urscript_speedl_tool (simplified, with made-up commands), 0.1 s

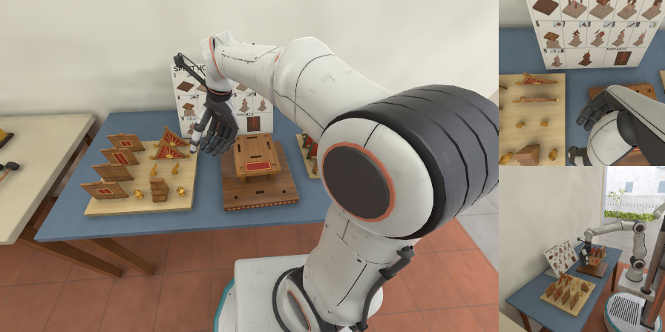R -159 467 460, -47 75 -46, 31 63 72, 46, tips 21 33 177, 30 100 178, 5 100 178, -18 101 173, -39 104 155. Base. Head -4 51. Camera 615, 0 78 63, 100 0 0

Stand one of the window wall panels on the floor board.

speedl(in_tool([0.041, -0.001, 0.102, 0.01, -0.09, -0.13]), a=5)
rq_move(169)
set_thumb([0.000, 0.000, 0.000])
set_index([0.000, 0.000, 0.000])
set_middle([0.000, 0.000, 0.000])
set_ring([0.000, 0.000, 0.000])
set_little([0.000, 0.000, 0.000])
set_base([0.000, 0.000, 0.00])
set_head([0.00, 0.00])
